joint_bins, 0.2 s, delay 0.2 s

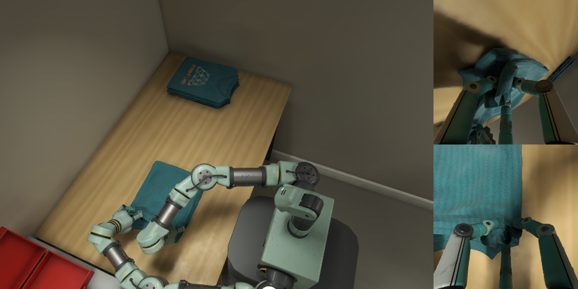R joints 102 -19 -113 62 -116 124 64, 470 74 43, -1 -47 -88, -85 47 -23, 30, tips 0 -23 146, 20 11 147, -19 12 146. L joints 82 21 -80 48 -87 88 -37, 654 70 45, -1 -67 -74, 86 -39 34, 8, tips 0 15 144, 9 -5 143, -10 -5 143. Torso joints 266. Base. Camera 133 364 1297, 22 -50 -84, -93 -36 -3

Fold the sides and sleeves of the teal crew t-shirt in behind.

128 128 128 128 128 128 128 54 128 128 128 128 128 128 128 128 128 128 128 128 128 128 128 128 30 128 129 129 130 127 129 127 127 129 128 128 128 128
